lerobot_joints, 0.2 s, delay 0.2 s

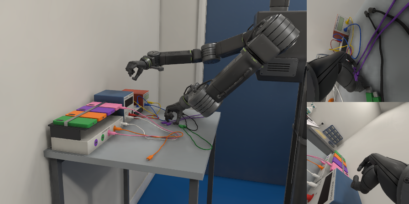R joints 64 35 -66 58 142 -49 -92, 664 -123 1029, 33 54 -77, 17 77 62, 7, tips 15 26 90, 15 53 92, 6 36 62, -9 34 55, -18 33 50. L joints 42 -2 -84 80 -3 -77 44, 465 -122 822, 26 33 -91, -82 57 -4, 17, tips 14 -20 91, 14 -62 92, 6 -36 62, -8 -34 55, -18 -33 50. Torso joints 783. Base. Camera 178 1184 1255, 27 -93 -24, -96 -28 1
{"right_j1.pos": 64.5, "right_j2.pos": 35.2, "right_j3.pos": -65.8, "right_j4.pos": 58.1, "right_j5.pos": 142.2, "right_j6.pos": -48.8, "right_j7.pos": -92.1, "right_grip.pos": 8, "right_thumb_x.pos": 14.7, "right_thumb_y.pos": 25.6, "right_thumb_z.pos": 90.4, "right_index_x.pos": 14.7, "right_index_y.pos": 53.0, "right_index_z.pos": 91.8, "right_middle_x.pos": 5.6, "right_middle_y.pos": 36.4, "right_middle_z.pos": 62.3, "right_ring_x.pos": -8.5, "right_ring_y.pos": 34.1, "right_ring_z.pos": 55.2, "right_little_x.pos": -18.3, "right_little_y.pos": 33.2, "right_little_z.pos": 49.6, "left_j1.pos": 41.9, "left_j2.pos": -2.3, "left_j3.pos": -84.3, "left_j4.pos": 79.7, "left_j5.pos": -3.1, "left_j6.pos": -77.0, "left_j7.pos": 44.1, "left_grip.pos": 21, "left_thumb_x.pos": 14.0, "left_thumb_y.pos": -19.7, "left_thumb_z.pos": 90.5, "left_index_x.pos": 13.6, "left_index_y.pos": -61.7, "left_index_z.pos": 92.1, "left_middle_x.pos": 5.6, "left_middle_y.pos": -36.3, "left_middle_z.pos": 62.1, "left_ring_x.pos": -8.4, "left_ring_y.pos": -34.0, "left_ring_z.pos": 55.4, "left_little_x.pos": -17.8, "left_little_y.pos": -33.4, "left_little_z.pos": 49.5, "t1.pos": 783.0, "forward.pos": 0.0, "left.pos": 0.0, "turn_left.pos": 0.0}

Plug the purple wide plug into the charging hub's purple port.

{"right_j1.pos": 64.5, "right_j2.pos": 35.4, "right_j3.pos": -65.8, "right_j4.pos": 58.4, "right_j5.pos": 142.2, "right_j6.pos": -48.7, "right_j7.pos": -92.0, "right_grip.pos": 8, "right_thumb_x.pos": 14.4, "right_thumb_y.pos": 25.8, "right_thumb_z.pos": 90.9, "right_index_x.pos": 14.5, "right_index_y.pos": 53.6, "right_index_z.pos": 92.1, "right_middle_x.pos": 5.6, "right_middle_y.pos": 36.5, "right_middle_z.pos": 62.0, "right_ring_x.pos": -8.5, "right_ring_y.pos": 34.1, "right_ring_z.pos": 55.3, "right_little_x.pos": -18.2, "right_little_y.pos": 33.2, "right_little_z.pos": 49.3, "left_j1.pos": 46.3, "left_j2.pos": -0.2, "left_j3.pos": -85.4, "left_j4.pos": 84.6, "left_j5.pos": 1.6, "left_j6.pos": -80.3, "left_j7.pos": 44.6, "left_grip.pos": 20, "left_thumb_x.pos": 14.0, "left_thumb_y.pos": -20.1, "left_thumb_z.pos": 90.2, "left_index_x.pos": 13.4, "left_index_y.pos": -59.3, "left_index_z.pos": 91.6, "left_middle_x.pos": 5.6, "left_middle_y.pos": -36.3, "left_middle_z.pos": 61.9, "left_ring_x.pos": -8.4, "left_ring_y.pos": -34.0, "left_ring_z.pos": 55.5, "left_little_x.pos": -17.8, "left_little_y.pos": -32.9, "left_little_z.pos": 50.0, "t1.pos": 782.8, "forward.pos": 0.0, "left.pos": 0.0, "turn_left.pos": 0.0}
